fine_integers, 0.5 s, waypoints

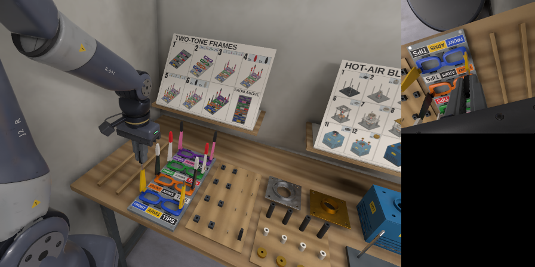R 338 -164 159, 1 0 -100, 56 83 0, 9. Camera -154 -221 568, 81 -19 -55, -18 -98 8
33767,-16356,15852,9155,29963,-39,858

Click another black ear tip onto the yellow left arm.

33767,-16358,13052,9255,30005,-55,0
